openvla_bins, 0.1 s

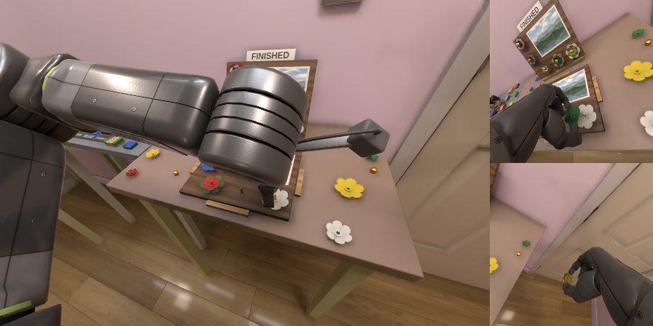R 375 -32 195, 10 74 67, 52 -61 59, 10, tips 15 30 124, 15 66 125, 7 44 70, -10 41 63, -21 40 57. L 45 49 342, 10 74 67, -3 68 -74, 18, tips 16 -23 106, 17 -67 108, 6 -43 73, -10 -40 65, -21 -39 58. Base. Head 20 26. Camera 1171, -10 -74 -67

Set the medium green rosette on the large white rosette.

128 128 128 128 128 128 24 128 128 128 128 128 128 128 128 128 128 128 128 128 128 128 128 128 128 128 128 128 45 128 128 128 128 128 128 128 128 128 128 128 128 128 128 128 128 128 128 128 128
